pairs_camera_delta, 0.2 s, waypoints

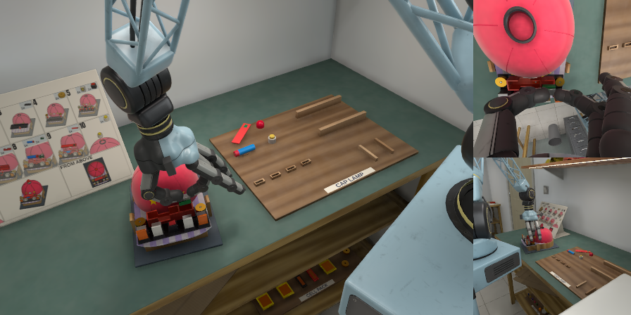R -105 80 766, 19 73 66, 94 -32 8, 7, tips 0 -16 158, 30 95 176, 0 14 160, -30 108 170. Camera 656, -6 -76 -64

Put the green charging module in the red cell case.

position x=+0 y=+1 z=+1 rotation rx=+0.0 ry=-0.1 rz=+0.0 grip=-7 thumb thumb_x=+0 thumb_y=+5 thumb_z=-3 index index_x=+0 index_y=+0 index_z=+0 middle middle_x=+0 middle_y=-9 middle_z=-5 ring ring_x=+0 ring_y=+1 ring_z=-1
